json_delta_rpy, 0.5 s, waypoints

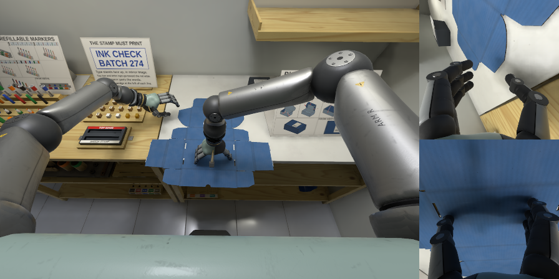R 484 -9 17, 5 1 -100, 1 100 1, 126, tips 0 -77 144, 23 76 146, 0 74 146, -23 74 147. L 743 204 62, 35 -68 -64, -29 57 -77, 60, tips 0 40 145, 23 -38 147, 0 -38 147, -23 -38 147. Base. Head 1 55. Camera 128 3 669, 57 1 -82, 1 -100 0

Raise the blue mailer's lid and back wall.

{"right": {"position": {"x": -8.2, "y": -1.3, "z": -7.4}, "rotation": {"roll": -0.5, "pitch": -9.7, "yaw": 0.1}, "grip": 0.94, "thumb": {"thumb_x": 0.0, "thumb_y": 5.0, "thumb_z": 2.0}, "index": {"index_x": 0.0, "index_y": -5.7, "index_z": 1.8}, "middle": {"middle_x": 0.0, "middle_y": 0.1, "middle_z": 0.9}, "ring": {"ring_x": 0.0, "ring_y": -0.6, "ring_z": 0.2}}, "left": {"position": {"x": 0.9, "y": -31.2, "z": -9.3}, "rotation": {"roll": -0.1, "pitch": 0.1, "yaw": -0.9}, "thumb": {"thumb_x": 0.0, "thumb_y": -0.5, "thumb_z": 0.0}, "index": {"index_x": 0.0, "index_y": -0.2, "index_z": 0.1}, "middle": {"middle_x": 0.0, "middle_y": -0.1, "middle_z": 0.1}, "ring": {"ring_x": 0.0, "ring_y": -0.2, "ring_z": 0.1}}, "base": {"forward": 0.0, "left": 0.1, "turn_left": 0.0}}
